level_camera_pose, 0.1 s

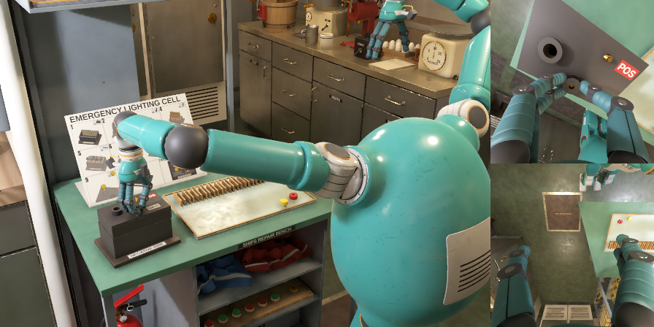R 434 387 1538, 0 100 0, -84 0 -55, 126, tips 0 -75 146, 12 74 147, -12 74 147. L -297 706 1165, 0 100 -1, 47 1 88, 18, tips 0 19 145, 12 -16 146, -12 -15 146. Base. Camera 843, -1 45 89, 100 1 0
R608597634500600500416500445126t500500500i500500500m500500500 L426677541500600499547501588018t500500500i500500500m500500500 B500500500

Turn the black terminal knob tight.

L426677541501600499582500557003t500491497i500509498m500508498
